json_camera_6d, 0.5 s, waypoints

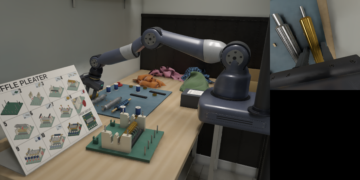R -257 44 1420, -28 87 41, -86 -41 29, 35. Base. Camera 510, 2 -95 -31
{"arm": {"position": [-0.257, 0.044, 1.420], "rotation": [-0.420, 0.274, -0.865, -0.863, -0.415, 0.287], "gripper": 0.035}, "base": [0.000, 0.000, 0.000]}

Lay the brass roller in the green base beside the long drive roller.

{"arm": {"position": [-0.257, 0.044, 1.421], "rotation": [-0.420, 0.269, -0.867, -0.861, -0.419, 0.287], "gripper": 0.000}, "base": [0.000, 0.000, 0.000]}
